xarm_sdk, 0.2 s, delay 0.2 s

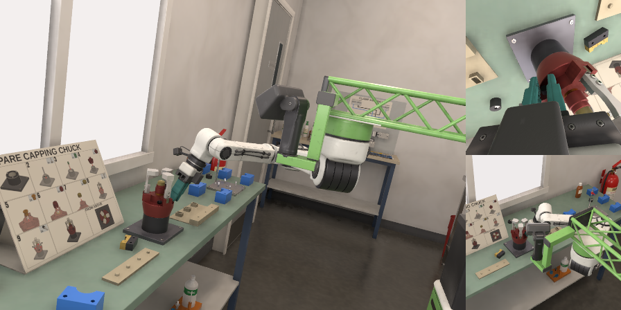R 830 -52 126, 33 24 -91, -1 97 26, 15. Base. Camera 296 1124 564, 28 -94 -20, -93 -32 17
arm.set_servo_cartesian([830.4, -51.7, 125.6, 164.4, 18.7, 175.3])
arm.set_gripper_position(139)
base.move(0.0, 0.0, 0.0)

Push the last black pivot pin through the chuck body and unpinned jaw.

arm.set_servo_cartesian([823.1, -60.7, 182.6, 164.4, 18.7, 175.3])
base.move(-0.1, 0.1, 0.0)
